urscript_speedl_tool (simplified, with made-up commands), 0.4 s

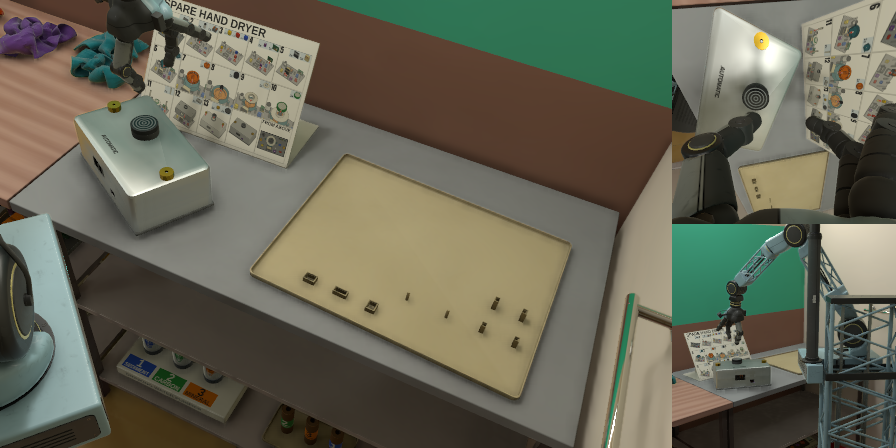R -293 734 1098, 9 98 15, 55 -18 82, 61, tips 0 -43 176, 30 122 159, 0 41 178, -30 124 157. Base. Camera 1823, 7 72 69, 100 -9 0

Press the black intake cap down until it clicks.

speedl(in_tool([-0.001, 0.010, -0.052, 0.00, 0.00, 0.00]), a=5)
rq_move(153)
set_thumb([0.000, 0.000, 0.000])
set_index([0.000, 0.000, 0.000])
set_middle([0.000, 0.000, 0.000])
set_ring([0.000, 0.000, 0.000])
set_base([0.000, 0.000, 0.000])
